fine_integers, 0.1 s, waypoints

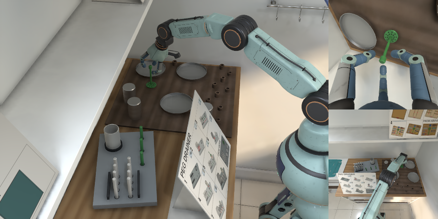R 667 -400 118, 38 -22 -90, 36 93 -8, 42, tips 0 -29 147, 25 14 147, -25 14 147. Base. Camera 328 1128 1148, 14 -76 -64, -99 -17 -2
66720,-39964,11772,4797,26683,-2139,4189,0,-2913,14698,2512,1432,14677,-2497,1433,14669,0,0,0

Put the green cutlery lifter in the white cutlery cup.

66694,-39955,11833,4626,26798,-2157,4159,0,-2924,14705,2530,1421,14692,-2540,1450,14680,0,42,0
